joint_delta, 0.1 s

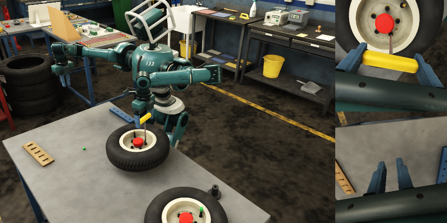R joints 93 64 -70 106 -82 111 135, 419 -322 243, 0 1 -100, -100 3 0, 20. L joints 137 57 -126 112 -66 87 141, 403 275 232, 0 -1 -100, -100 -8 0, 84. Torso joints 409. Base. Camera 1142 1002 922, -66 -53 -53, -63 78 1

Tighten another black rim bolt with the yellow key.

L493504498506491493497491 B500500500
